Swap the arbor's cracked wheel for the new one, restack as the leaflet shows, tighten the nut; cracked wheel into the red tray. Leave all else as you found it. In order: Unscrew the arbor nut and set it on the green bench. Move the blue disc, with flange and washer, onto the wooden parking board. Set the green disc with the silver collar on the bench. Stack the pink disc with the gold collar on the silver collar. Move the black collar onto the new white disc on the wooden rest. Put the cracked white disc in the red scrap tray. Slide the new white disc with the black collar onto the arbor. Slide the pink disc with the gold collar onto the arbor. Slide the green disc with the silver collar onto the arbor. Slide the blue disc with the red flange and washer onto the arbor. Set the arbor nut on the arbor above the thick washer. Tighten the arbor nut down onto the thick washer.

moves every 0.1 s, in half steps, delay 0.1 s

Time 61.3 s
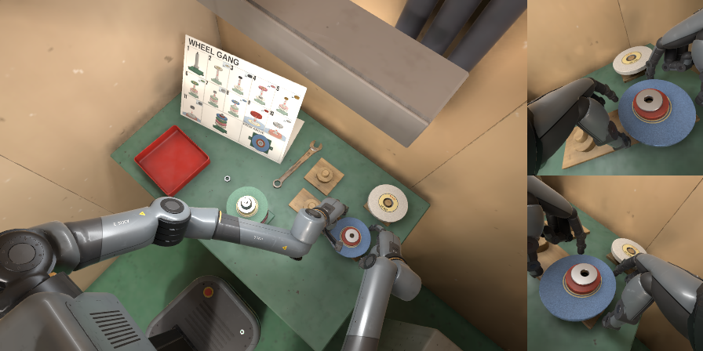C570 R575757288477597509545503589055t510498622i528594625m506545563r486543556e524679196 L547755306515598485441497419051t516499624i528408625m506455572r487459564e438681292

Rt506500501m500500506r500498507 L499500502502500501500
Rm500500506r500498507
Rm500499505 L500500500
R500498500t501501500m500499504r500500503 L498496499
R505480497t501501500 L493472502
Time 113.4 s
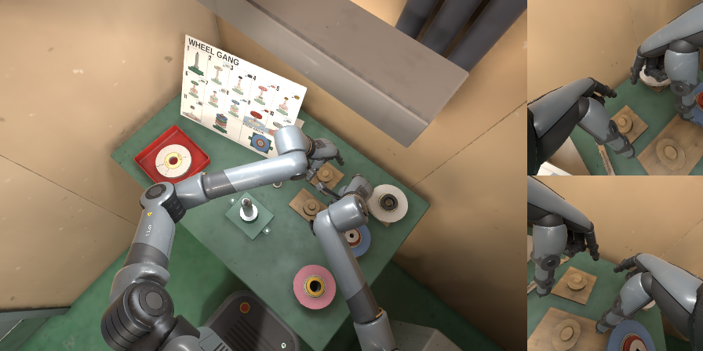C570 R553733323485598514575502566068t517489622i529604624m506543575r487540567e559701212 L539733342511597478415497447069t517512622i529397624m506456574r487460567e431694305

hold
R531506496500496500500 L518508499500498500500
R564510487500494500500 L539512493500494500500
R587514480502492501500 L560518489502492501500
R600518477502490501500t500502501i499493501 L571522487502490501500t500499500i500502500
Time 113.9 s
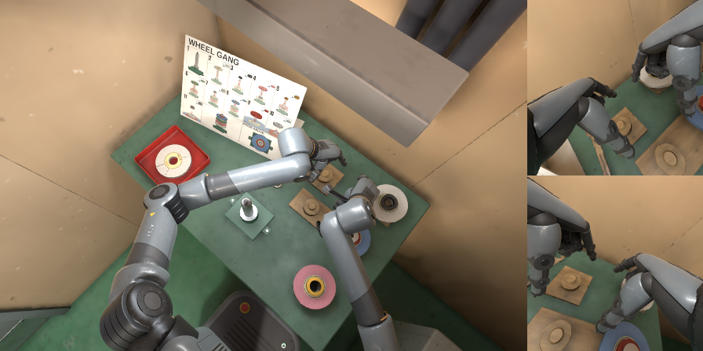C570 R559734322485598514574502568068t517489622i529604624m506543575r487540567e561701209 L543734342511597478416497446069t517512622i529397624m506456574r487460567e434695304

R606518479502488501500t500508501i499488501 L576526488502490501500t500493501i499508500
R604518480502488501500t500511501i499492501 L574526490503488500500t500491501i499510500
R602518481500490500500t500506500i499494500e534478476 L571526490503488500500t500492501i499509499
R601518478501490498500t500504500i500496500e530478481 L573526489501488498500t500494500i500502499
R601518478503488500500t500501500i500499500 L576524488501488498500t500495500i500502500
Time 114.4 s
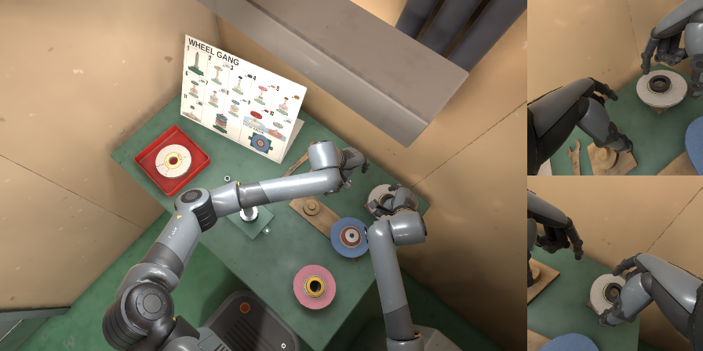C570 R587739316482598512566502575053t517499624i528594625m506543575r487540567e570698201 L562741338512597480422497438055t517503623i528408625m506456574r487460567e453697301

R596522481502490501500t500507501i500494501m500500499r500500499 L573524489503490500500i500504501r500500499
R571534487500494500500t500502500i500499500m500501500r500501500 L560520491503492500500i500502500
R539544493500496500500t500502500i500497500 L542514495503492500500
R512532497t500505500i500495500m500500498r500500498 L522508497
R503512500t500500499i500501500m500500501r500499500 L508502499i500499500r500500501
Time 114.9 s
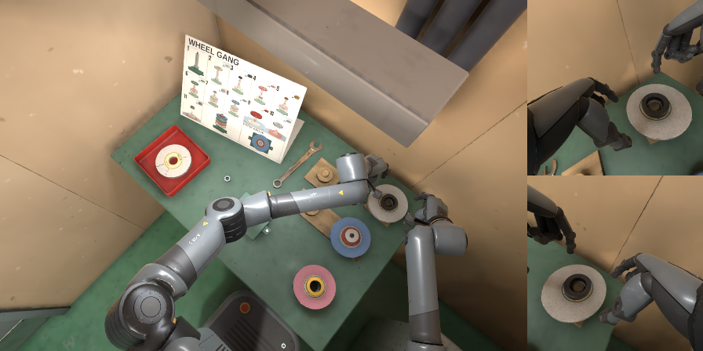C570 R608747311481597512560502580047t517503624i527589625m506544575r487541566e573694201 L580747336513597482427497432048t517498623i527411625m506456574r487460566e471695295

Rt500499500m500500501
hold
R500500500
hold
R498504499 L500502500
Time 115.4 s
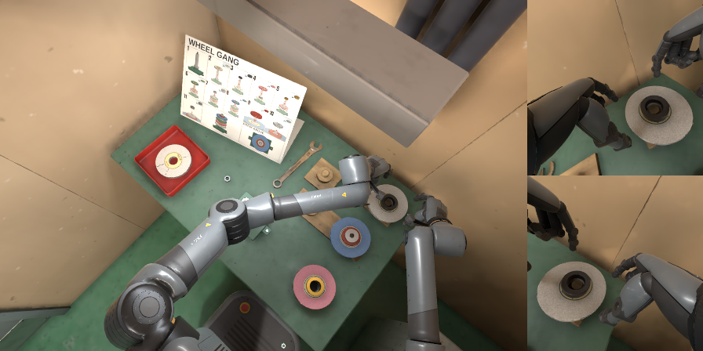C570 R608749311481597512560502580048t517502624i527590625m506544575r487540566e573695201 L581747336514597482428498431049t517498623i528410625m506456574r487460567e472695294

R497514500 L501516498
R497528500 L501532496
R497536500 L501540496
R496536502 L504536495
R495520503 L505520494
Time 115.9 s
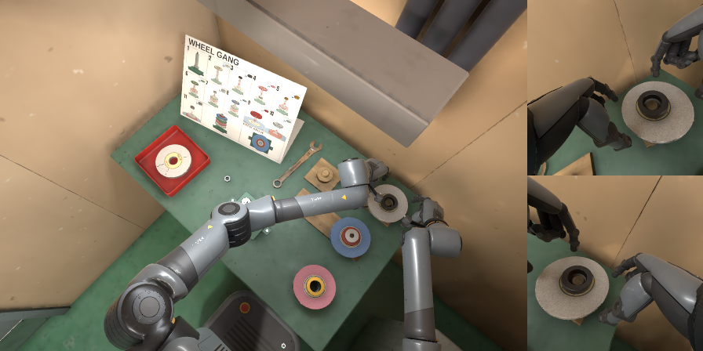C570 R608754311481597512560502580048t517502624i527590625m506544575r487540566e571696202 L581753335514597482428497431049t517498623i528410625m506456574r487460567e474696292

R491504505 L506504492
R488496509 L509498492
R486498512 L513498490
R483500515 L518500484
R478498518t501498500i500498500 L522498482t500497500i500503500
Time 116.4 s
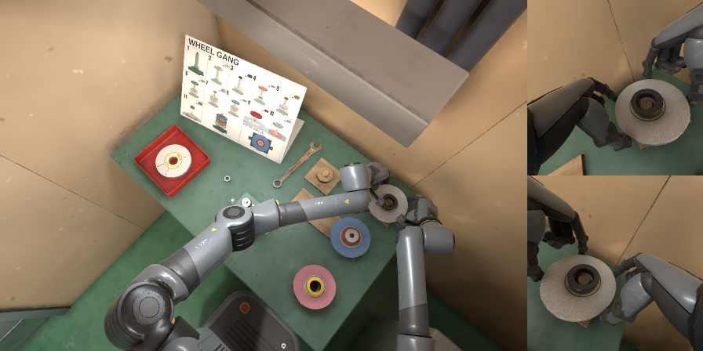C570 R605757313481598512560502580048t516502624i527590625m506544575r487540566e569696204 L583756333514597482428497431049t517498623i528410625m506456574r487460567e476696290

R479494517t503502500i500498500 L518494484t502491500i500501500
R486490512t507508501i499494500m500500498r500501499 L514490486t504497501i500502500
R487486510t509514502i499490501m500500497r500500497 L511486486t506493501i500506500m500500499r500500498
R485484509t510515502i499489500 L510484487t507489502i499511501m500500497r500500497
Ri499490500m500500497r500500497 Lt507487501i499511500
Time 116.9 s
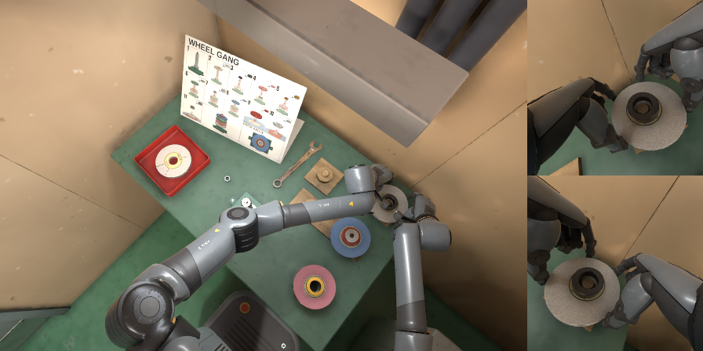C570 R604756315482598511560502580053t511498623i528590625m506544574r487540565e569696206 L585755332513598483428497431049t510499623i527410625m506456574r487460567e478695290

Rt511515502m500500497r500500497 Lm500500497r500500497
R487492510m500500497r500500497 L511492486i499510500m500500497r500500497
Lm500500497r500500497
R487490510t511515502m500500497r500500497 L511490486
R487476510 L510476487m500500497r500500497
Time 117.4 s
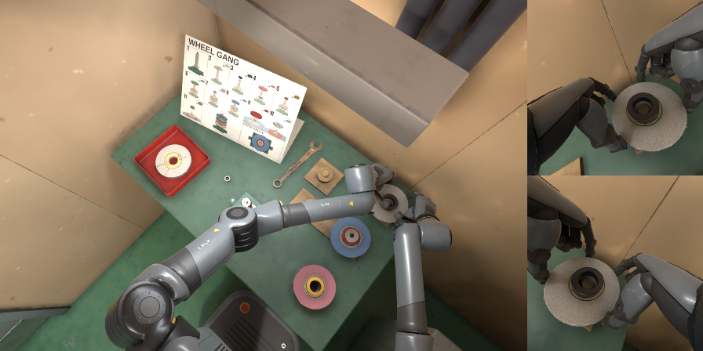C570 R604755315482598511560502580052t512498623i527589625m506544569r487540561e569696205 L585754332513598483428497431048t509498623i527411625m506456569r487460562e478695290

R487460510 L510462487
R487454510i498491500m500500497r500501498 L510454485
R485456509t511515501i498491500 L510456485m500500497r500499498
R485468509i498491500m500500497r500501499 L511472486
R487484510i498491500m500501498r500502499 L511486486
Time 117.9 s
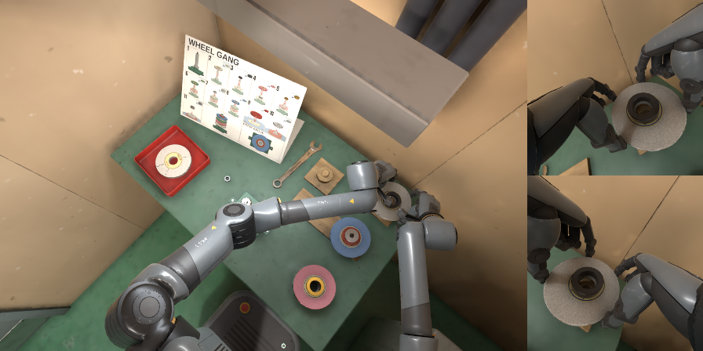C570 R604748315482598511560502580053t512498623i527589625m506544565r487541557e571695204 L585747332513598483428497431048t509498623i527411625m506456566r487459559e476694292

Rt511515502i498490501 Lm500499499r500499499
Ri498490501
Ri498490501 B499500501
Ri498491500 B491500511
Ri498491500 B478499529
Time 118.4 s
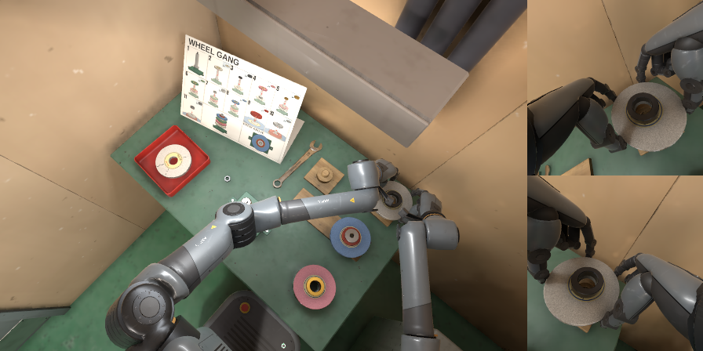C570 R604747315482598511560502580053t513498623i527589625m506545563r486543556e571695204 L585746332513598483428497431048t509498623i527411625m506455564r487458557e476694292

R478488508i498491500 L502490484 B466499545
Ri498491500 L495484483 B462498550
Ri498491500 B465499544
Ri498491500 B477499529
Ri497491500
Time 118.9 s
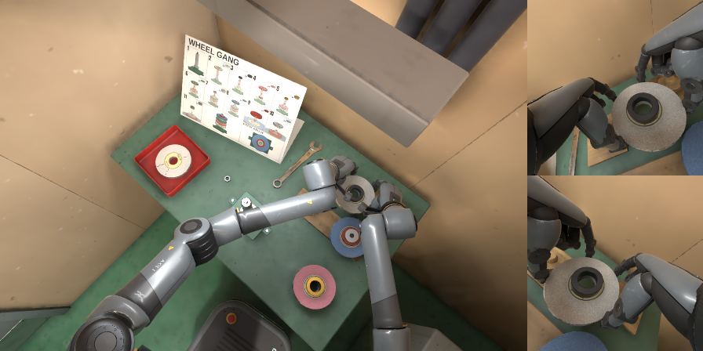C570 R572746321481598508547502588053t513497623i527589625m506545563r486543556e558695207 L551746336515598485439497421048t509498622i527411625m506455564r487458557e450694280

R506508515i497491500 L532508495
R500508516i497491500
Ri498491500
Ri498491500
Ri498491500
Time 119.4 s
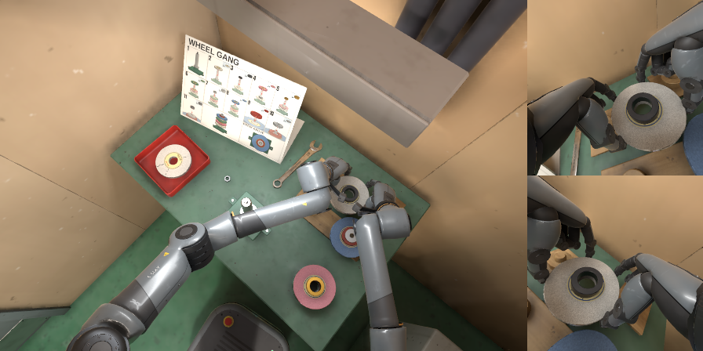C570 R572748322480598507546503589053t513497623i527589625m506545563r486543556e557695206 L551747336515598485440496420048t509497622i527411625m506455564r487458557e449694278

Ri497491500
Ri498491500 L517498491
Ri498491500
Ri497491500
R479480504i497491500 L507480485
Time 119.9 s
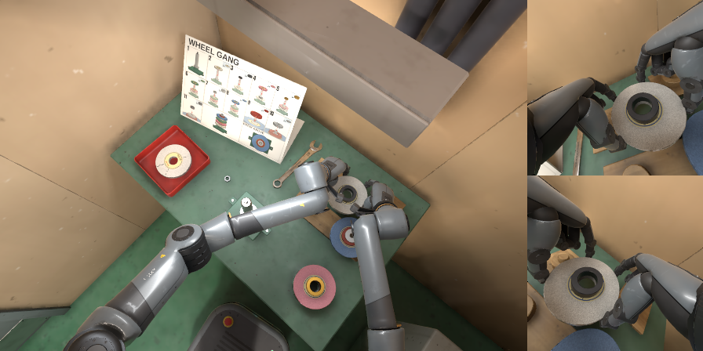C570 R571747322480598508546502589053t513497623i527589625m506545563r486543556e557695206 L550746335515598485440497420048t509497622i527411625m506455564r487458557e448694278

R475458503i497491500 L501458483
R462442503i497491500 L488444483
R439440500i497491500 L465442480
R418444497i498491500 L445446477
R407448495i498491500 L436450475
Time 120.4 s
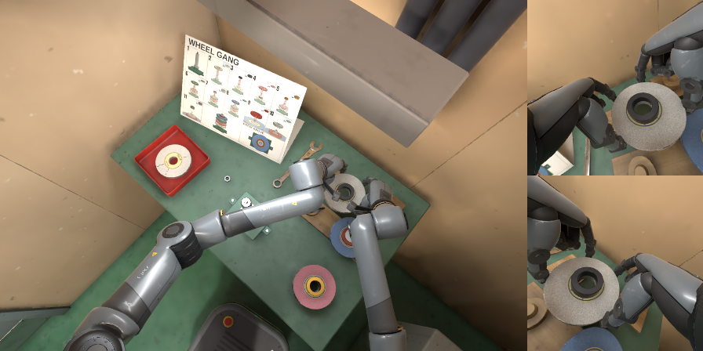C570 R566738321480598508546502589053t513497623i527589625m506545563r486543556e558695205 L544737334515598485441497420048t509497622i527411625m506455564r487458557e441695281

R405450494i498492500 L434454474497500498500
R408452494i498492500 L435456472
R408452494502498504500t504515501i499490500 L435456472
R405454494 L434456474
R405454494 L433456472
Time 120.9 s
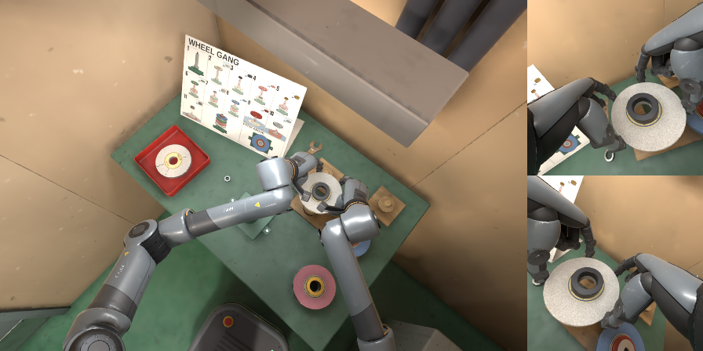C570 R545727318480598508545502589053t512497623i527589625m506545563r486543556e557697204 L523726331516598486442498419048t508497622i527411625m506455564r487458557e420699282

R405452491e485494522 L433456475
R405452491500498503500 L433456475
R407452493 L433456475e437488496
R407454493 L434458474
R405452491 L433456475497504500500
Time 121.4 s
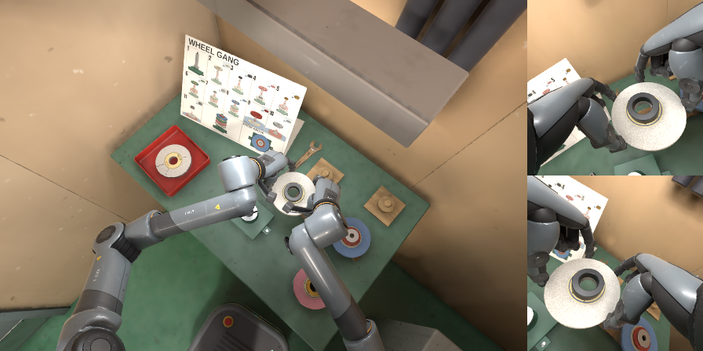C570 R524717315480598508546502589053t508497622i527588625m506545563r486543556e553697208 L502715328516598486442498419048t509498623i527411625m506455564r487458557e402699280

R405452491 L433456475
R406454490 L434458474
R411460491500496503500 L439464475
R422472492e476484527 L450476476
R432486495e488478521 L460492479
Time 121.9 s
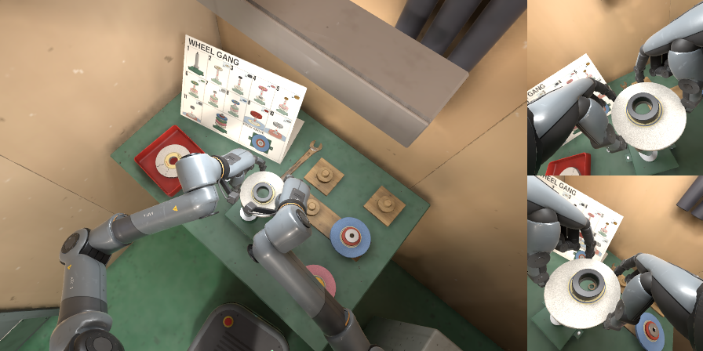C570 R504707312480598508546502589053t508497622i527588625m506545563r486543556e546696215 L482705325516598486442497418049t509498623i527411625m506455564r487458557e386695276

R442506495e496484515 L472512481
R453522498e492498507 L481528482
R464534500e490510500 L492538484
R473538502 L501542486
R480538502 L510542485
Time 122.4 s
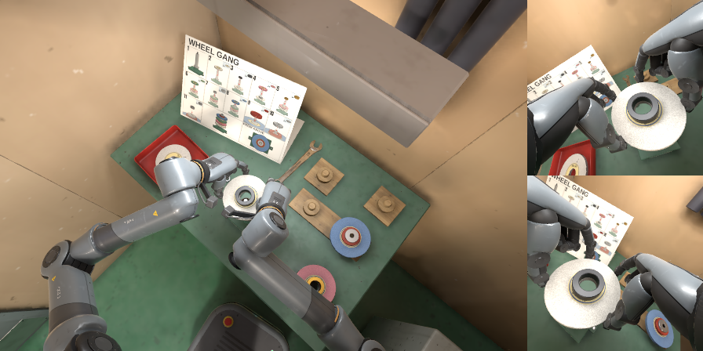C570 R494711310480598507546503589053t508497622i527589625m506545563r486543556e545694217 L471709323515598486442497418049t509498623i527411625m506455564r487458557e377696269

R485528503 L513532487
R485514503 L514518486
R485502503 L513508487
hold
hold
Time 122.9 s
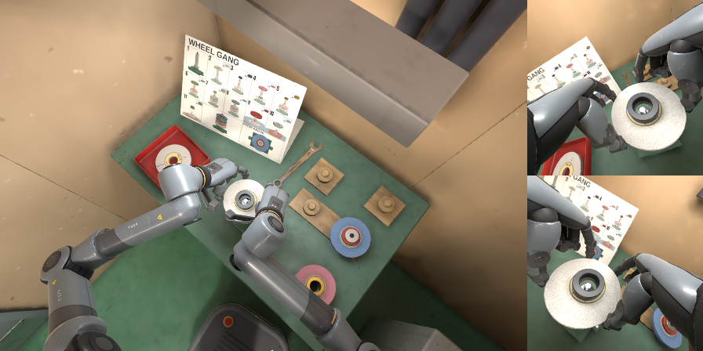C570 R493718310480598507546503589053t508497622i527589625m506545563r486543556e544697215 L471717323515598485443497418049t509498623i527411625m506455564r487458557e376698266

R485494503 L513500487497504498500
R483498505 L513504487
R483508505 L513514487
R485518503 L513526487
R485528503 L513534487
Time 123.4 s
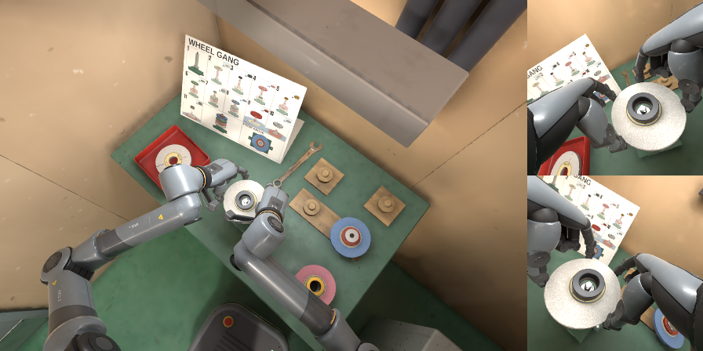C570 R493721310480598507545503589053t508497622i527588625m506545563r486543556e544697215 L471719323515598485443496418049t509498623i527411625m506455564r487458557e376699266

R485538503 L513542487
R485558503 L513564487
R485576503e489518489 L513582487
R483582505e489518489 L513590487
R485576503 L513582487
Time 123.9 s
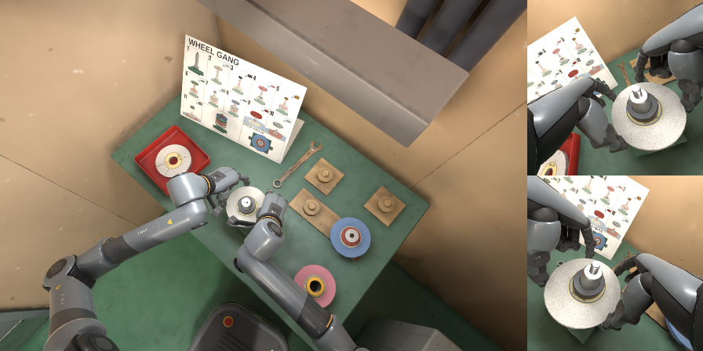C570 R493737310480598507545503589053t508497622i527588625m506545563r486543556e543702211 L471736324515598484443496418049t510498623i527411625m506455564r487458557e376703261

R483554502 L514560486
R483532502 L513538487
R485520503 L513526487
R485516503t507511502i500493500 L511522489r500499500
R494506498t502504501i500498500 L502512494t507492502i500507501m500501502r500500502
